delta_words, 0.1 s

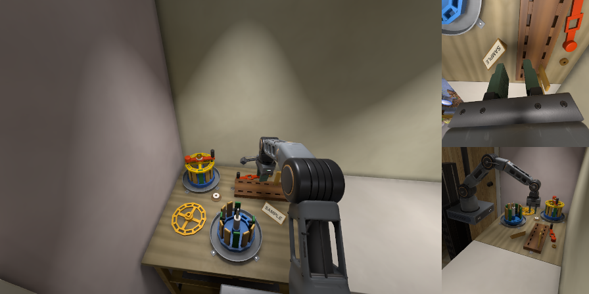R 203 574 548, -1 100 0, -11 0 99, 28. Base. Camera 769, 0 59 81, 100 0 0

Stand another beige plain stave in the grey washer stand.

R right 46 down 9 away 33 cw 5 B500500500
